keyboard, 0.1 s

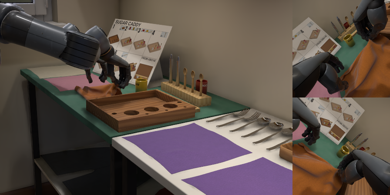R -107 397 1499, 1 100 0, 77 -1 64, 0, tips 19 49 118, 25 61 124, 6 56 124, -13 54 121. L -204 411 1633, 0 100 0, -92 0 -39, 36, tips 17 -21 123, 26 -74 125, 6 -73 125, -15 -73 121. Base. Camera 1264, 0 29 96, 100 -2 0

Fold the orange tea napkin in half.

L> f5 z10 thumb 0 3 0 index 1 -3 0 middle 0 -3 0 ring 0 -3 0
